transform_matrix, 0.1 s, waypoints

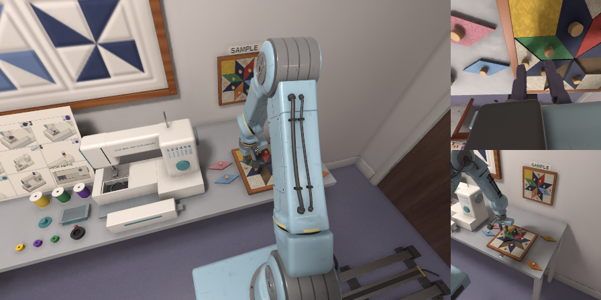R 515 -62 59, 0 0 -100, 17 -99 0, 27. Camera 16 163 717, 65 -18 -74, -27 -96 0
matrix: 0.985 0.171 0.003 0.515 0.171 -0.985 0.002 -0.062 0.003 -0.002 -1.000 0.059; gripper: 0.027

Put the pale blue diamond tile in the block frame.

matrix: 0.986 0.168 0.000 0.498 0.168 -0.986 0.002 -0.013 0.000 -0.002 -1.000 0.055
